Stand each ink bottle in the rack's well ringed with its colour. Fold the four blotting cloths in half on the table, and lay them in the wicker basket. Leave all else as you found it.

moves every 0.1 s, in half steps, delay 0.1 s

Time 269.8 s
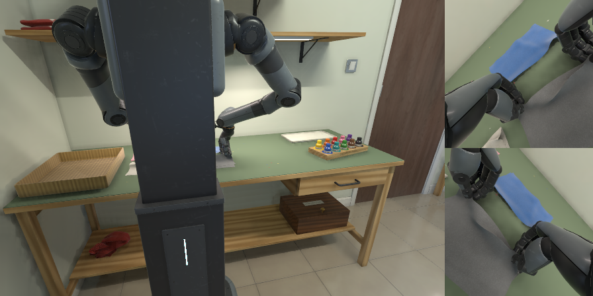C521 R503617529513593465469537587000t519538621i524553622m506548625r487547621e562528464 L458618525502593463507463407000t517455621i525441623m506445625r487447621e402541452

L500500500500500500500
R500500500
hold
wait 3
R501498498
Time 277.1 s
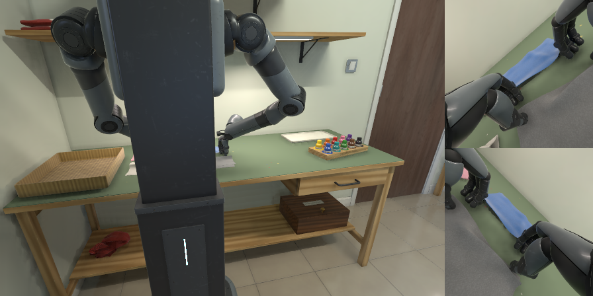C521 R501618538500600501461499592026t516526624i525568625m506568624r486568621e563534451 L458621527500600501513501401026t517475623i525432624m506432625r486432621e398545443

R508504482
R508500482
R507500483 Lt502502501
R506500492
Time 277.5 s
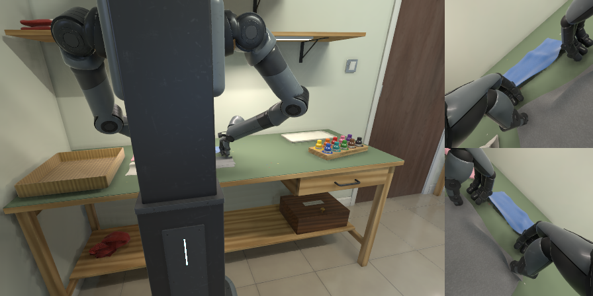C521 R503619533499600501461499592026t516526624i525568625m506568624r486568621e565534447 L458621527500600501513501401026t517475623i525432624m506432625r486432621e398545443

hold
hold
Lt501502501
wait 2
R500502500
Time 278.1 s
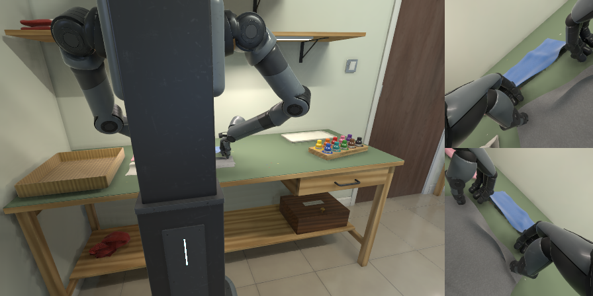C521 R503619533499600501461499592026t516526624i525568625m506568624r486568621e565534447 L458621527500600501513501401026t517474624i525432624m506432625r486432621e398545443

R500506500 L498504499
R501508498
R501508498
R502508496 L501504498
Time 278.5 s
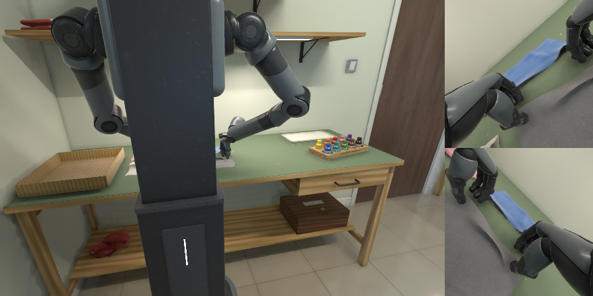C521 R503620533499600501461499592026t516526623i525568625m506568624r486568621e565534447 L458621527500600501513501401026t517475624i525432624m506432625r486432621e398545443

Rt501499500
hold
hold
R500506500t501503501i499494500m500495500r500496500 Lt500495500i500504500m500505500r500505500
Lt500494500
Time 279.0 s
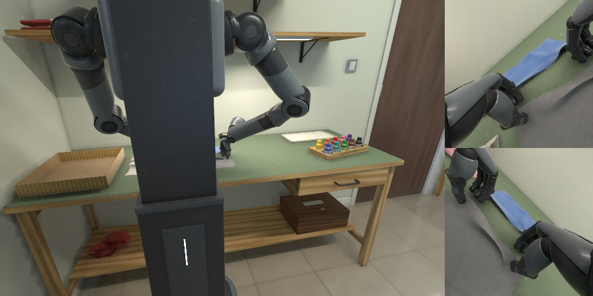C521 R503620533500600501461499592024t516527623i525567625m506567624r486567621e565534447 L458621527500600501513501401025t517474624i525433624m506433625r486433621e398546443

R501504498t500504500i499494499m500495500r500496500 Lt500494500i500504500m500505500r500505500
Rt500506500i499494500m500495500r500496500 L497504501t500493499i500504500m500505500r500505500
Rt500506500i500495500m500495500r500496500 Lt500493499i500504500m500505500r500505500
Ri500495500m500495500r500496500 Lt500493499i500504500m500506499r500506500
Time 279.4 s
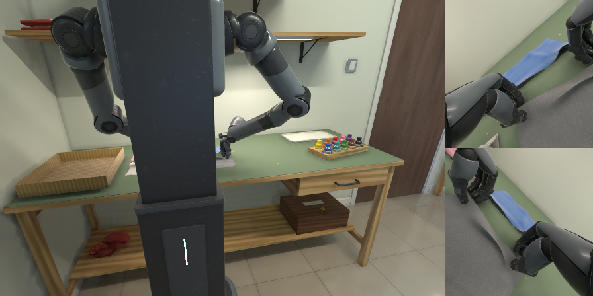C521 R503619532500600501461499592012t516531624i525559625m506560625r486562621e565534447 L458621527500600501513501401012t517468624i525438625m506440625r486440621e398546443

Rt501507500i499494500m500495500r500496500 Li500505500m500506500r501506500
R502504501t501507499i499494500m500495500r500496500 Lt500495500i500505500m500505500r501506500
Rt501508499i499494499m500495500r500496500 Lt500495500i500505500m500505500r501506500
Rt500508499i499494499m500495500r500496500 Lt500494500i499506500m500507499r501506500
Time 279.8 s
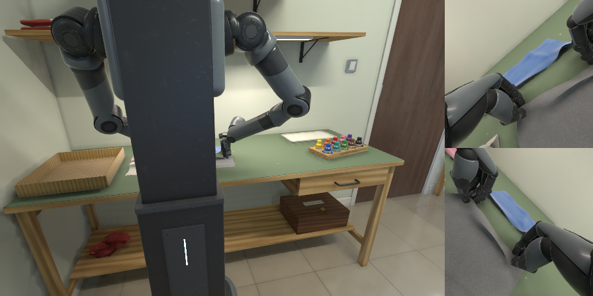C521 R504619532500600501461499592000t517536624i524552625m506554625r487557621e565534447 L458621527500600501513501401004t516464624i524443625m506445625r487447621e398546443

Rm500495500r500496500 Lt500493499i499506499m500507499r500505499
Rt500506500m500495500r500496500 Lt501495499i499507499m500507499
Rt501507499r500496500 Lt501495499i500505499m500503499
Ri500499499m500499499r500495500 Lt502484495i499509497m500506497r500501500
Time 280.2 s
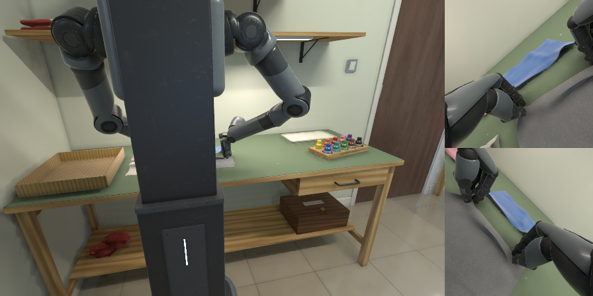C521 R503619532499600501461499592000t516539625i524550625m506549625r487552621e565534447 L458621527500600501513501401000t517463625i524447626m506448626r487452621e398546443

Rt502515495i499492497m500496498r500496500 Lt503474490i499515494m500509495
Rt503525489i499486494m500493496 Lt504470486i499516492m500509495
Rt505531485i499482492m500490495 Li499517492
R499502502
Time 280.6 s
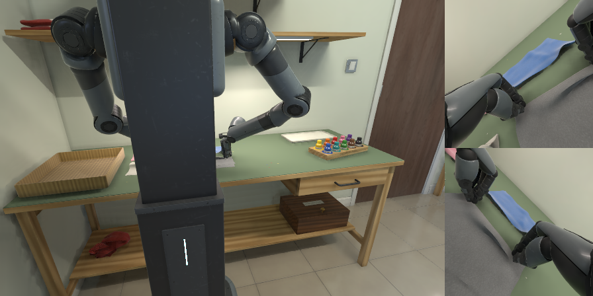C521 R504620532500600501461499592000t515543623i524550625m506549625r487548621e565534447 L458621527500600501513501401000t516455623i524448625m506452624r487453621e398546443

Rt505528486
R500504500
hold
hold
hold
hold
hold
hold
hold
hold
hold
hold
hold
hold
R500506500
hold
R500504500
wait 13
R500498500 L502498501
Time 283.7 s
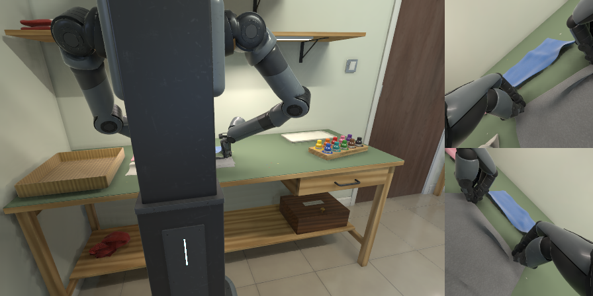C521 R503620532500600501461499592000t515543623i524549625m506549625r487548621e565534447 L458621527500600501513501401000t516455623i524448625m506452624r487453621e398546443

R500494500 L502492501
R499488502 L502486501
R498484499 L500484500
R498482499 L500482500
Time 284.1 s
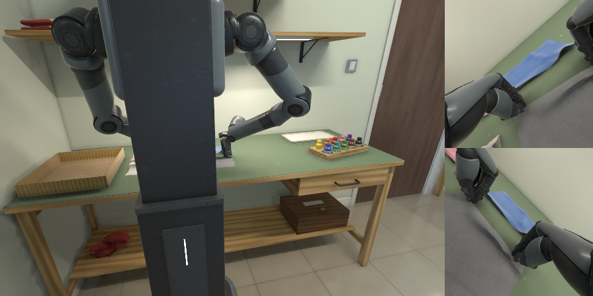C521 R503617532500600501461499592000t515543623i524549625m506549625r487548621e566533447 L458619527500600501513501401000t516455623i524448625m506452624r487453621e397546443

R500484500 L500482500
R500488500t502499501i500499500m500501500r500502500 L500490500
Rt502499500i500502500m500502499r500504500
R500500500r500503500 Lt502494498i500506498m500500499r500498500
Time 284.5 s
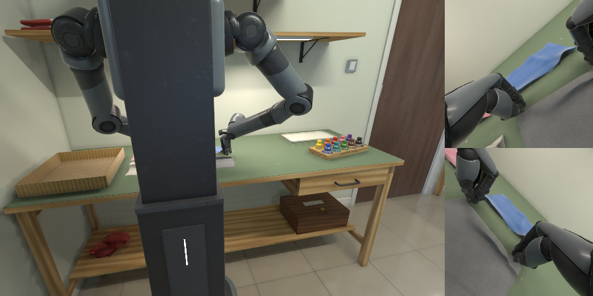C521 R503615532500600501461499592000t516541624i524551625m506550625r487550621e567532447 L458616527500600501514501401000t516455623i524448625m506452624r487453621e397545443

Rt501503499i500499499 Lr500496500
Rt503522491i499488495m500494497 Lt501493497i499507497
Rt504527488i499485493m500493496 Lt501490496i499509496m500502499
Rt504522490i499487494m500494497 Lt502486494i499511495m500503498
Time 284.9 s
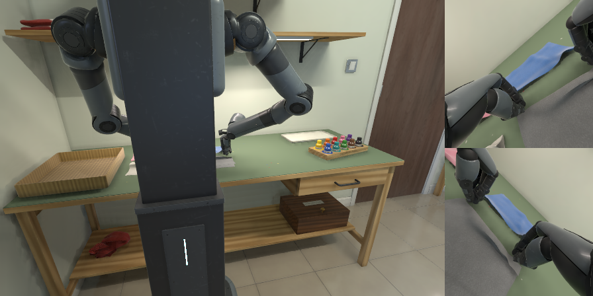C521 R503615532500600501461499592000t515544623i524552625m506551624r487551621e567532447 L458616527500600501514501401000t517456623i524447625m506450624r487449621e397545443

Rt504518492i499488495 Lt503482492i499514494m500504497
Rt504519492 Lt503480491i499515494m500505497
Lt504478490i499516493m500506497
Rt504517493i499488495m500495498
Rt503515494i499489496 Lt503483492i499514494m500505498
Rt503514494i499490496m500495498 Lt503486494i499513495m500504498
Rt503513495i499491496m500496498 Li499512495
Rt503512496
Rt503514495i499491496 Lt502486494
hold
Rt503513495i499491497 Lt503485494i499513495
Ri499491497
Rt502511496i499492497 Lt502486494i499512495
Rt502509496i499493497m500497498 Lt502489496i499511496m500503499
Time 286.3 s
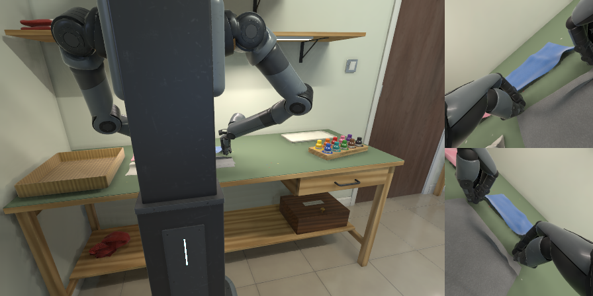C521 R503615532499600501461499592000t515545623i524551625m506551624r487551621e567532447 L458616527500600501513501401000t516455623i524447625m506450624r487449621e397545443

hold
Rt503513495i499491496m500496498 Lt502490496i499510496
Rt504522490i499486494m500493497 Lt501493497i499508497m500502499
Rt504524489i499485493 Lt501494498
Rt504521491i499487494m500494497 Lt502490496i499509496m500502498
Rt504518493i499488495 Lt502488495i499510496m500503498
Rt504517493i499489495m500494497 Lt502487495i499511496
Rt503514494i499491496m500495497 Lt503482492i499514494m500505497
Rt503512496i499491497m500496498 Lt503484493i499513495m500504498
Rt503514494i499490496m500495498 Lt502485494
Rt503514495
Rt502510496i499492497m500496498 Lt502486494
Ri499493497m500497498 Lt502489496i499511496m500503499
Rt502509496
Rt503513495i499491496m500496498 Lt502490496i499510496
Rt504519492i499487495m500494497 Lt501493498i499508497m500502499
Rt504522490i499486494m500493496 Lt501494498
Rt504519492i499487495m500494497
Rt504516493i499489495 Lt501495498i499506498m500501499
hold
R499500502t503511495i499493496m500498498r500503500 Lt501498499i500504498m500498500r500497500
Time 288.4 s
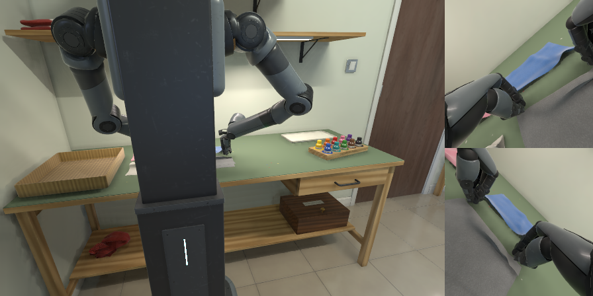C521 R503615532499600501461499592000t515545623i524552625m506551624r487551621e567532447 L458616527500600501513501401000t517455623i524446626m506450624r487449621e397545443

R498502504t502497499i500503499m500507500r499509501 L499502502502498501500t500508500i501493500m500491500r499491501
R498504506500498500500t501484501i501514501m500514500r499514500 L498506504t500517501i501488500m500485501r499486500
R497506507t501481502i501513500m500511501r499509500 L498508504t500518501i501486500m500489500r499491500
R498510506i501511500m500510500r499509500 L498510504501500498500i501491499m500490500r499491500
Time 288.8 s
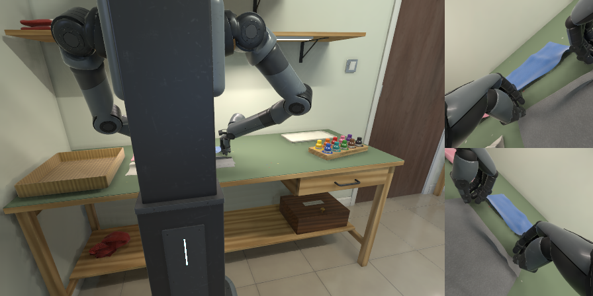C521 R503616534499600501461499592014t517533623i525563625m506563624r486563621e566533448 L458618528499600502514502401016t517469624i525436625m506437625r486437621e397545443

R497512503502500501500t500493500 L498512504m500495500
R499510502 L499510502r500497500
R500506500r500501500 L500506500
hold
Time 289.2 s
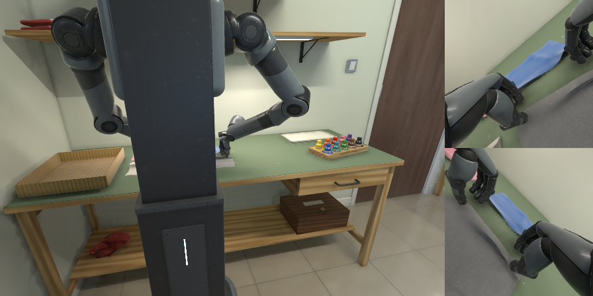C521 R503618534499600502461498592025t517526623i525568624m506568624r485569621e565534448 L458620528500600502514502401026t517474624i525432624m506432624r486432621e398546443

hold
L500500500
R500502500 L500502500
R500506500 L500504500
R500508500 L500506500
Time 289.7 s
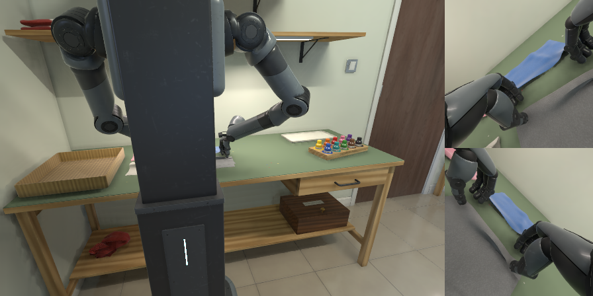C521 R503619534499600502461498592025t517526623i525568624m506568624r485569621e565534448 L458620528500600502514502401026t517474624i525432624m506432625r486432621e398546443

R498506499 L500506500
R498504499 L500504500
R500504500 L500504500
R500504500
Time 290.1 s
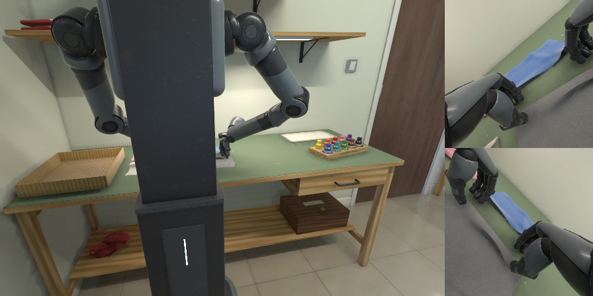C521 R503619534499600502461498592025t516526623i525568624m506568624r485569621e564535448 L458621528500600502514502401026t516474624i525432624m506432625r486432621e399546443

hold
R501502498 L499502497
R502502496 L500502496t501501500
R503504493t501499501 L500502494
R504502491 L502502490
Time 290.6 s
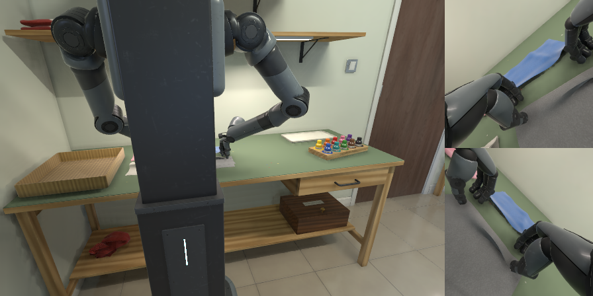C521 R503620534499600502461498592025t516527623i525568624m506568624r485569621e564535447 L458621528500600502514502401025t517473623i525432624m506432625r486432621e399546443

R505502489 L500502489
R505504489t500497501 L500502489t500503500
R505504489 L502502490
R505504489t500496500 L502502490t499504501
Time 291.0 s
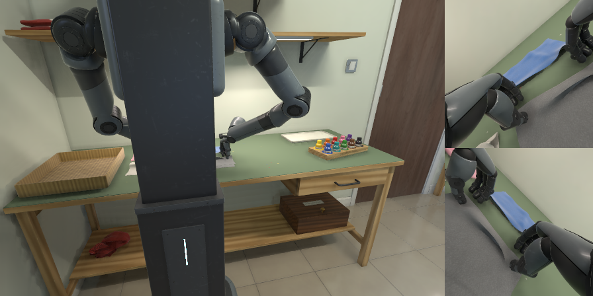C521 R503619532499600502460498592023t517528624i525568624m506568624r485569621e565534446 L458621526500600502514502401025t517473623i525432624m506432625r486432621e398546441

R505504489t500495500 L501502492
R506504492 L501502492
R505502493t500495501 L500502494
hold
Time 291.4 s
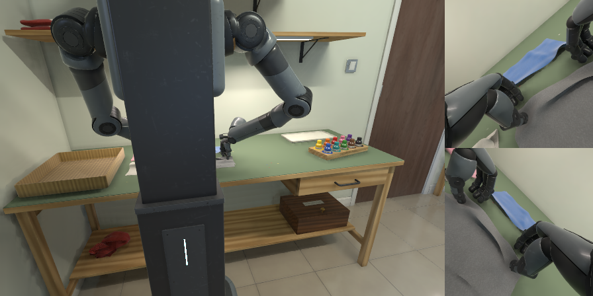C521 R504619530499600502461498592025t517526623i525568624m506568624r485569621e566534444 L459621524500600502514502401026t517474623i525432624m506432625r486432621e398547440

hold
hold
Rt499502500i500497500m500497500r500496500 Lt500498500i500503500m500504500r500504500
R502504496t499505500i500496500m500496500r500494500 L500502496t500496500i500504500m500505500r500505500
R503504493i500496500m500496500 L500502494t500496500m500505500r500505500
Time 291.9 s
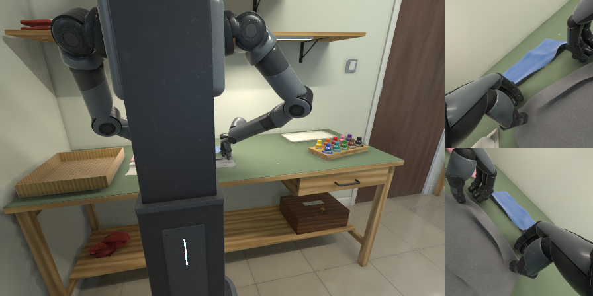C521 R504619530499600502461498592022t517527624i525565625m506566624r486565621e566534444 L458621524500600502514502401021t517472623i525434624m506435625r486435621e397547440

R505502493t500505500i500496500m500496500r501494500 L500502494t500496500i500504500m500505500r500505500
R506502496t500504500i500496500m500496500r501494500 L500502494t500496500i500504500m500505500r500505500
R504502495t500504500i500496500m500496500r501494500 L500502494i500504500m500505500r500505500
R503502493t500504500i500495500m500496500r501494500 L500502494t499497500i500504500m500505500r500505500
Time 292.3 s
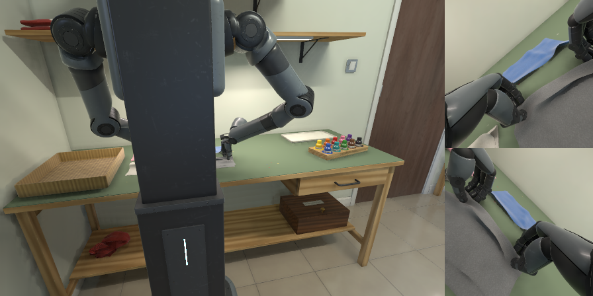C521 R505619528499600502461498592011t517533624i525561625m506561624r486558621e567534443 L459621522500600502514502401010t517467623i525439624m506442625r486441621e397547439

R503502493t500504500i500495500m500496500r501494500 L500502494t499497500i500504500m500505500r500505500
R504502495t500504500i500495500m500496500r501494500 L500502494t499497500i500504500m500505500r500505500
R502504494t500503500i499495500m500495500r501494499 L500502494t500497500i500504500m500506499r500506500
R502504494t499504500i499494500m500495500 L500502494t500496500i500505500m500506499r501506500
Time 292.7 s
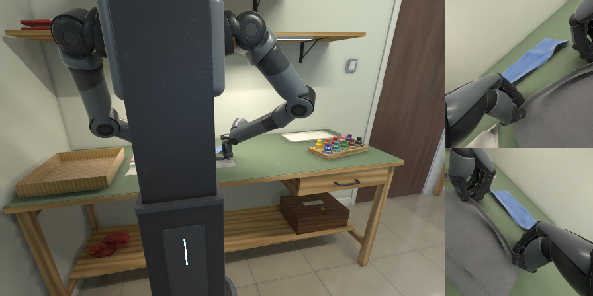C521 R506619527499600502461498592001t518538623i524556625m506556625r487550621e567534442 L459621521500600502514502401002t517464623i524443625m506447625r487448621e397548438

R502502494t499504500i499493499m500495500 L500502494t500496500i500505500m500506500r500505500
R503504493t500505500i500494499m500494500r500499500 L500504494t500495500i499506500
Rt500507500i500497499m500494500 L500504496t500493500i499507499m500502499
Rt501511497i499491497m500496498 Lt501494498i500505498m500504498
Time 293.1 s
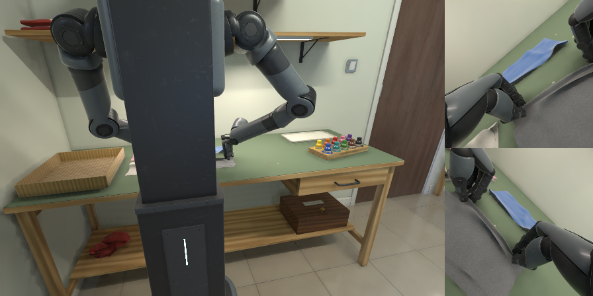C521 R506619527499600502461497592000t517538625i524554626m506552626r487548621e567533441 L459621520500600503514503401000t516464625i524446626m506449626r487452621e396548438

R502506494t502524490i499483493m500491495 L499504497t502481494i499512496m500508496
Rt504535483i498478490m500487493 Lt504470487i499518492m500512494
R503504497t505536483i498478490 Lt505464483i498520491m500513493
L498502499
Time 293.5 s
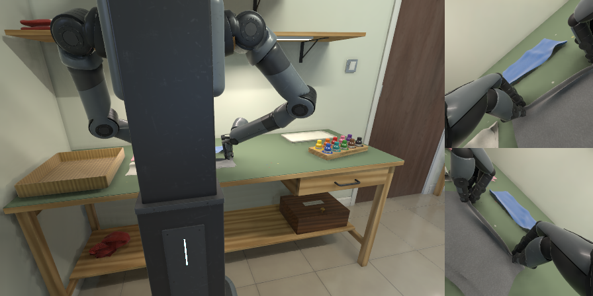C521 R506619526499600502461497592000t516540624i524551625m506551625r487548621e568533441 L459620520500600502514502401000t515461624i524448625m506450626r487452621e396548438

hold
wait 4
R503502497 L498500499
R503498497 L498496499
R503492499 L498490499
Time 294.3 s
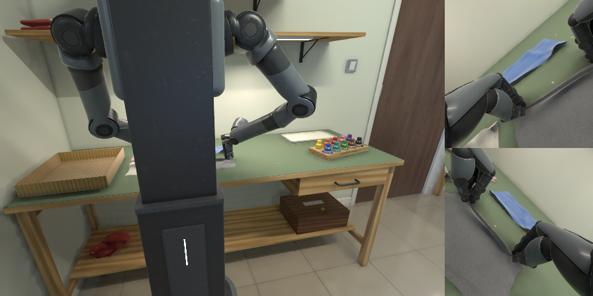C521 R506619526499600502461497592000t516541624i524551625m506551625r487548621e568533440 L459620520500600502514502401000t515461624i524449625m506450626r487452621e396548437

R503484499 L500482500
R502476501 L500476500
R502470501 L500470500
R502462501 L500464500
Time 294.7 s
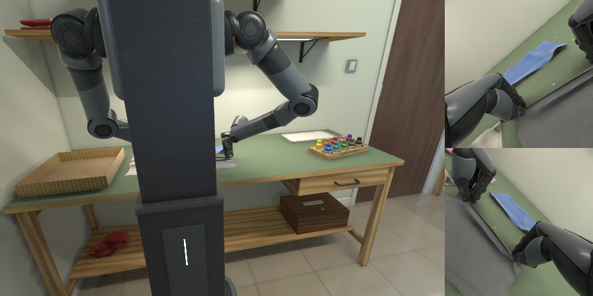C521 R506615526499600502461498592000t515541624i524550625m506551626r487548621e570531441 L460616520500600502514502401000t515461624i524449625m506450626r487452621e395548437

R502458501 L500458500
R500456500 L499454497499500502500
R501454498498500499500 L500454496
R502452496 L502454496e489494506
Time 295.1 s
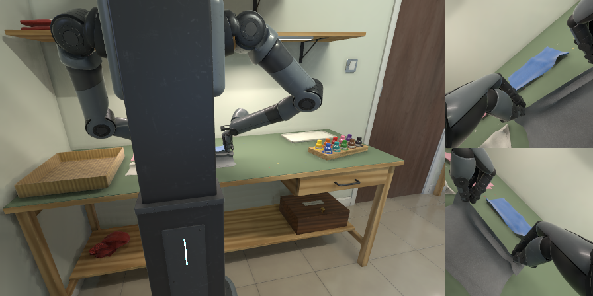C521 R505606526499600502461498592000t515541624i524550625m506551626r487548621e574526441 L460607519500600502514502401000t515461624i524449625m506450626r487452621e393547437

R502452496 L502452494
R502454496498500499500 L500452494497502501500
R501454498 L500454496
R501452498 L500454496
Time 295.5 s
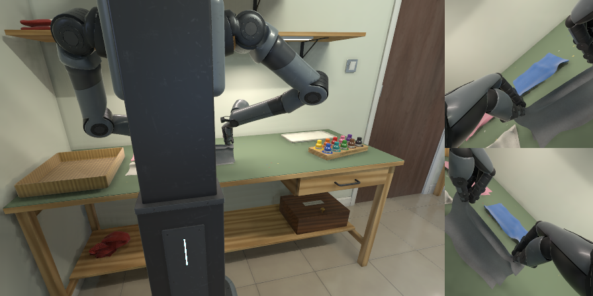C521 R506595525499600501461499592000t515541624i524550625m506551626r487548621e578520442 L460597518499600501514501401000t515461624i524449625m506450626r487452621e391547438

R501452498499500497500 L500454494
R502456496e517468511 L502454494
R502456496498500499500 L502456496
R501462498 L502462496
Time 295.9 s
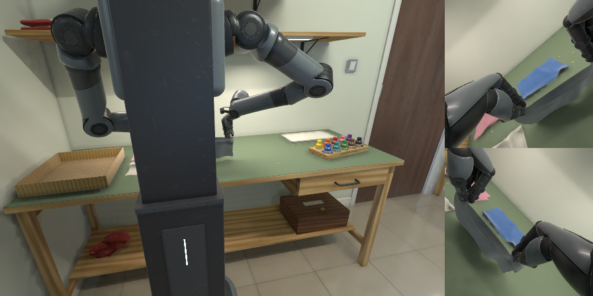C521 R506585524500600500461500592000t515541624i524550625m506551626r487548621e581514444 L460587517499600501514501401000t515461624i524449625m506450626r487452621e391546438

R501468498 L502468496497500501500
R501474498 L500474496
R501478498 L499478497e496494509
R500486500 L500486500
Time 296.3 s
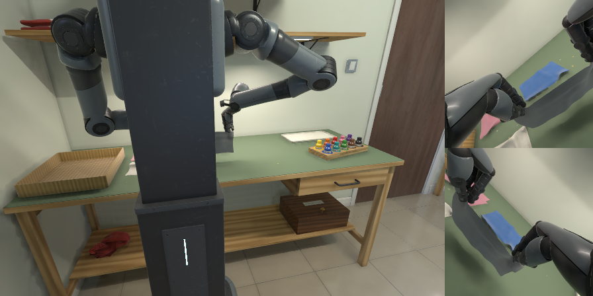C521 R506579524500600500461500592000t515541624i524550625m506551626r487548621e583510445 L461580516499600500514500401000t515461624i524449625m506450626r487452621e391546439

R500492500 L500492500
hold
hold
hold
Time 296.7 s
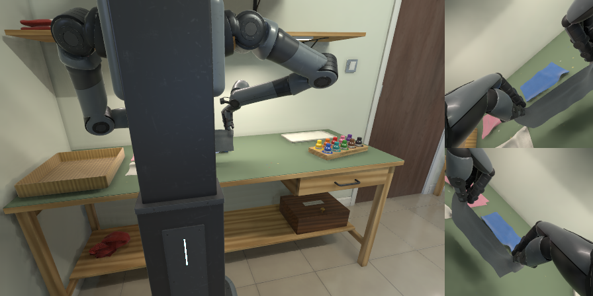C521 R506577524500600500461500592000t515541624i524550625m506551626r487548621e583509445 L461578516499600500514500401000t515461624i524449625m506450626r487452621e391546440

hold
hold
hold
hold
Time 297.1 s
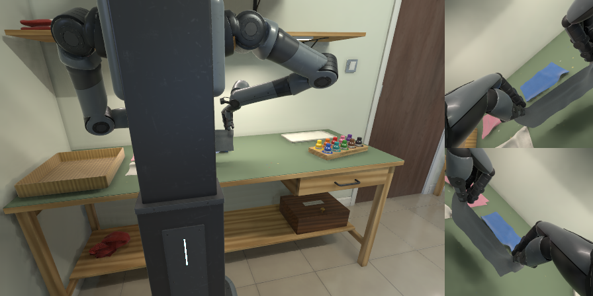C521 R506577524500600500461500592000t515541624i524550625m506551626r487548621e583509445 L461579516499600500514500401000t515461624i524449625m506450626r487452621e391546440

hold
hold
hold
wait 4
B500500503
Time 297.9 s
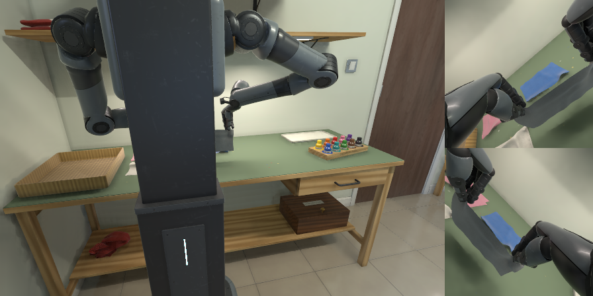C521 R506577524500600500461500592000t515541624i524550625m506551626r487548621e583509445 L461579516499600500514500401000t515461624i524449625m506450626r487452621e391546440

B500500513
B500500530
R497498501 L496500500 B500500547
B500500559
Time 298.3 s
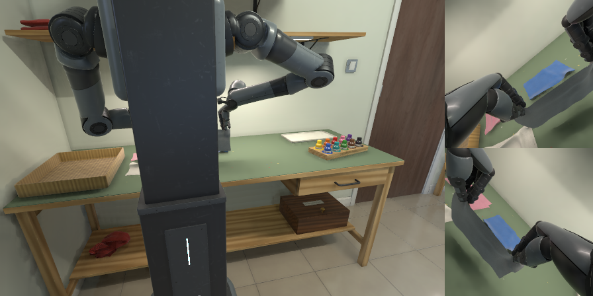C521 R497577526500600500454500589000t515541624i524550625m506551626r487548621e580509454 L452578516499600500522500402000t515461624i524449625m506450626r487452621e389546434

R496500500 L494500500 B500500566
B500500570
R500500500 B500500571
B500500568
